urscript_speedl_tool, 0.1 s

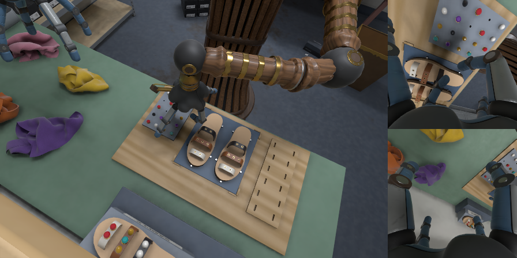R -380 392 442, -3 96 -28, 80 -14 -58, 195, tips 0 -110 179, 109 0 179, 0 109 179, -109 0 179. L 15 620 353, 1 100 2, -68 0 74, 33, tips 0 29 163, 146 0 157, 0 -23 163, -142 0 161. Camera 743, 5 91 42, 100 -6 0

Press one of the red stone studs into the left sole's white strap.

speedl(in_tool([0.000, 0.000, 0.000, 0.00, 0.00, 0.00]), a=5) # right
rq_move(0) # right
set_thumb([0.000, 0.000, 0.000]) # right
set_index([0.000, 0.000, 0.000]) # right
set_middle([0.000, 0.000, 0.000]) # right
set_ring([0.000, 0.000, 0.000]) # right
speedl(in_tool([-0.008, 0.110, 0.000, 0.01, -0.01, 0.15]), a=5) # left
rq_move(220) # left
set_thumb([0.000, -0.012, 0.001]) # left
set_index([0.000, 0.000, 0.000]) # left
set_middle([0.000, 0.000, 0.000]) # left
set_ring([0.000, 0.000, 0.000]) # left
